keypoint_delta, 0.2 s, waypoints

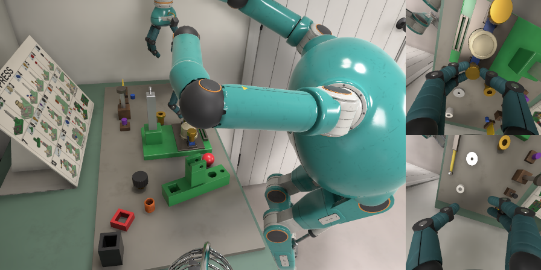R -113 391 991, 0 100 1, -80 0 -61, 51, tips 0 -35 145, 12 34 146, -12 34 146. L -28 508 781, 1 100 2, -86 2 -52, 17, tips 0 19 145, 12 -15 146, -12 -17 146. Base. Camera 599, 3 61 80, 100 -5 0

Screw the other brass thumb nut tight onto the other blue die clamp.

R500500500t500500500i500500500m500500500 L497499502510499517491500480t500477489i500517493m500520491 B500500500
